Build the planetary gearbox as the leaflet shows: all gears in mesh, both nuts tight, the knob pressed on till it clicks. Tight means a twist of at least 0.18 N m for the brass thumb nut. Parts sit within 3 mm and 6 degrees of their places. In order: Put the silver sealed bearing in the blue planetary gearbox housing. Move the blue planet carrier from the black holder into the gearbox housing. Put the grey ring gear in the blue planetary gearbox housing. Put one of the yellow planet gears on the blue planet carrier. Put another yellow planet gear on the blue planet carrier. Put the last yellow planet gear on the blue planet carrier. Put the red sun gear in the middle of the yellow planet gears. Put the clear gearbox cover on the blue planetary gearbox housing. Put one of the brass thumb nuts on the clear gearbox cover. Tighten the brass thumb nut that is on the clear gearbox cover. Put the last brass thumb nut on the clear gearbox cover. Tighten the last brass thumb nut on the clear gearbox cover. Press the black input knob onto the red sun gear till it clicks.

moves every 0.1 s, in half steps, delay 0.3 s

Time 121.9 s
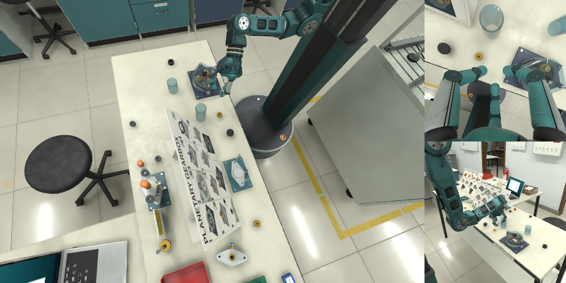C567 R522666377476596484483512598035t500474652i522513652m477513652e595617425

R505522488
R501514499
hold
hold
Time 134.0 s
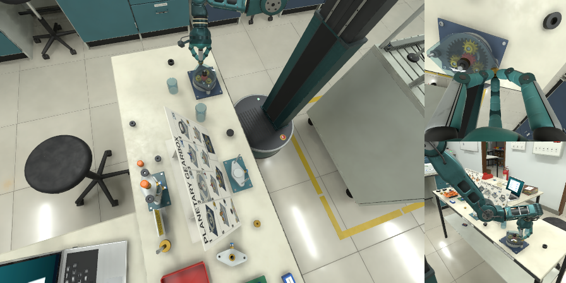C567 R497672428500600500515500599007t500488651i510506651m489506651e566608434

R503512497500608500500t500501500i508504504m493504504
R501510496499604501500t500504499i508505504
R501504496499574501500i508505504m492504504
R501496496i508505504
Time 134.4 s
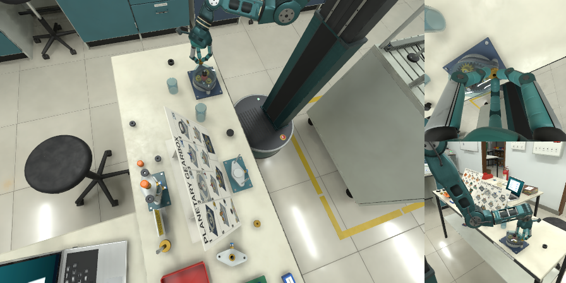C567 R497672428500600500581500558013t500480654i511506651m489506651e578613430

R501496499501480499500m493504504
R501496499501430499500i498499499m495503503
R500496500500400500500i495497498m503498499
R499498501499390501500m505497497
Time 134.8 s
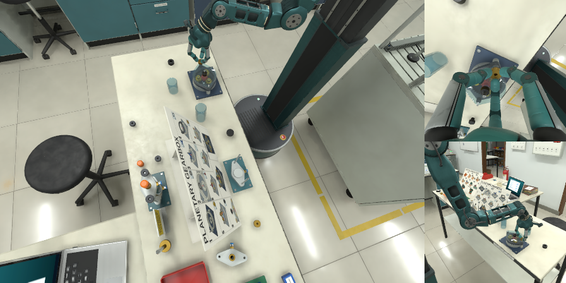C567 R497671427500600500598500522020t500484653i518510655m484509654e580614429

R499500501499388501500m505497497
R499500501500388500500
R497500500500388500500
R497498500500388500500
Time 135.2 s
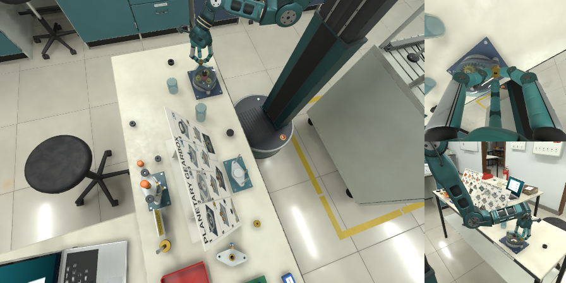C567 R497671427500600500561500579016t500484653i514508653m485509654e572611433

R500498500499388499500
R500500500501390499500
R500506500501418499500
R499514499499460499500
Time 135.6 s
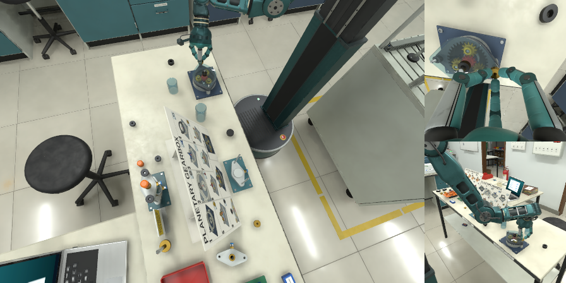C567 R497671427499600500485500599015t500484653i514508653m486508653e558604435

R500514500499516499500
R500510500500570500500i500500499
R500510500500604500500
R499510499500614500500
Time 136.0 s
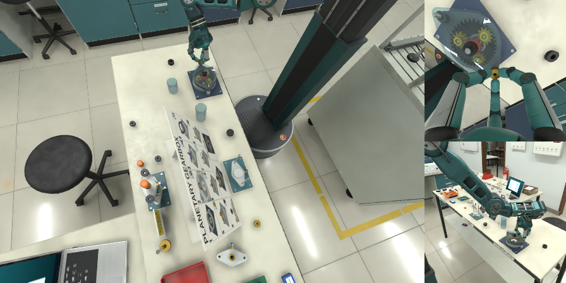C567 R497672428500600499442501582015t500485653i514508653m486508652e551599435

R499510499500616500500
R499510499500616500500
R499510499499614501500
R499510499499614501500
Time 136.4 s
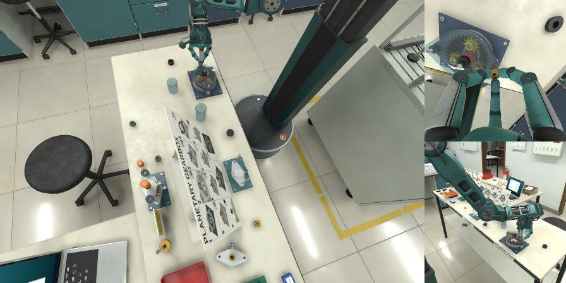C567 R497672428500600500508500600014t500484653i513508652m487508652e565608434

R499510499500612503500
R500510497500608503500m501500501
R497508497500588503500
R497508497500548503500
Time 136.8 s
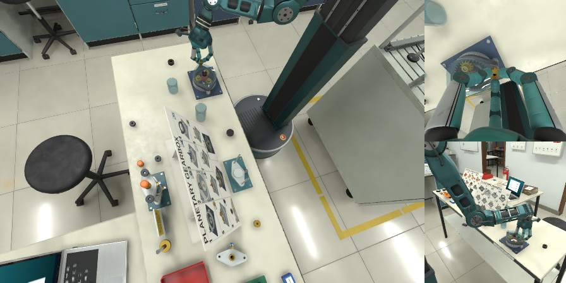C567 R498672428501600500577499563014t500485652i514508652m486508652e577613431

hold
hold
hold
R496500499i499500501m500500502
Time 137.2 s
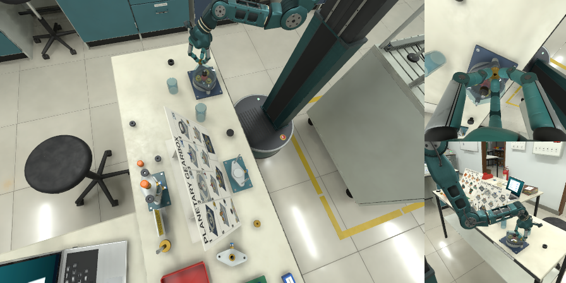C567 R498672428500600500598500520014t500485653i514508652m487508652e581614429

R496494499500494500500
R497494500500460500500m500500501
R499496499500420500500
R500498500499396501500m500500499
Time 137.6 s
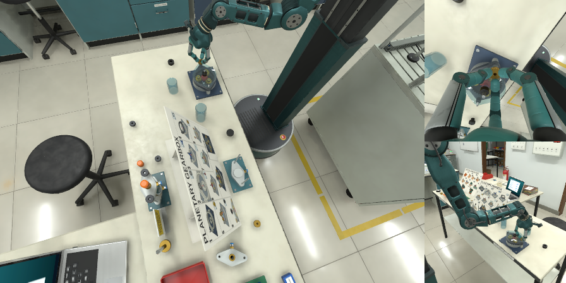C567 R498672428500600500598500522014t500485653i513508653m487508654e580614429

R499498501499390501500
R499498501499388501500i500500499
R497498500499388501500
R497500500500388500500
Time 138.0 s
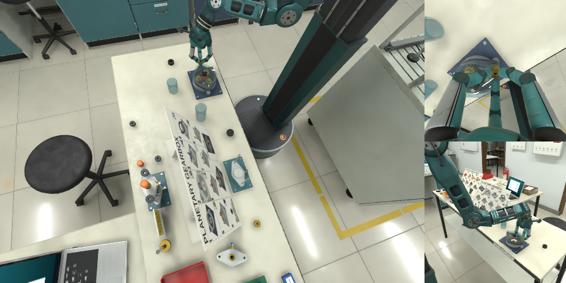C567 R498671428500600500564500577014t500485653i513508653m487508653e574612432

R497500500500388500500
R500500500500390500500
R500500500500394500500
R501506499501428499500
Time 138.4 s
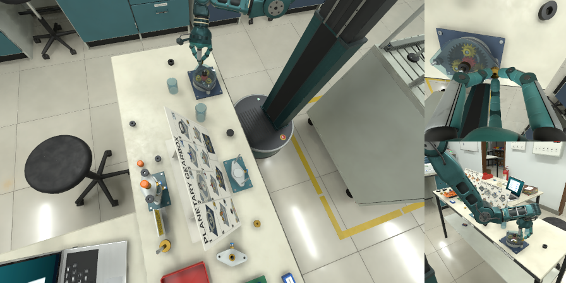C567 R497671428499600500489500599014t500485653i513508652m487508653e561605435

R499514499501476499500
R500514500501536499500
R500512500500582500500
R500512500499608501500
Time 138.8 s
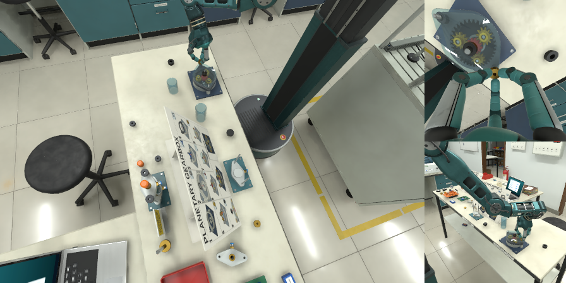C567 R497672428500600500442500581014t500485653i513508652m487508652e551599434

R499512499499614501500
R499512499497616500500
R499512499497616500500
R500512497499616501500
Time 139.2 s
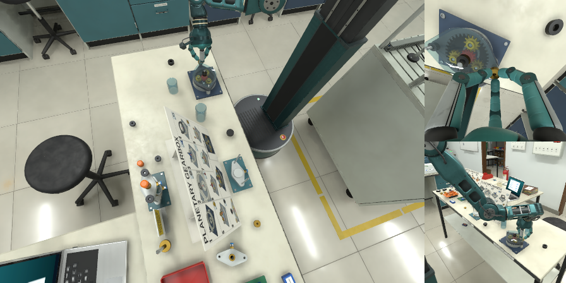C567 R497672428500600501504499600014t500485653i513508652m487507652e563606435

R500512497501614501500
R499512499500610503500
R499510499499606501500
R497504497500576503500m499500501
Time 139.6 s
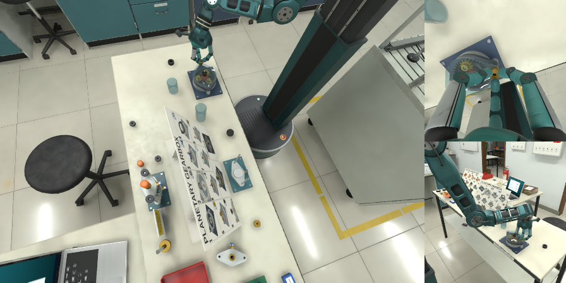C567 R498672428501600500575499566014t500485652i513508652m487508652e575612431

R497496497
R497492497500480503500
R499494499499432501500
R499496501500402500500
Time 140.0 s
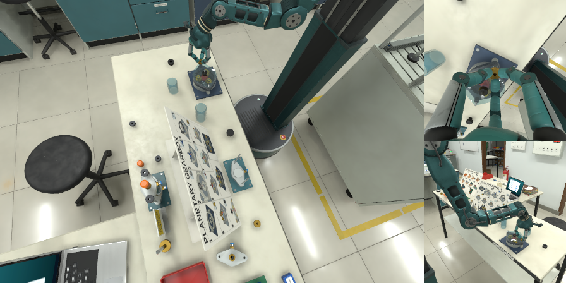C567 R498672428500600500598500520014t500485653i513508652m487508653e581614429

R499498501500390500500m501500500
R497498500499388501500
R497500500499388501500
R497500500500388500500
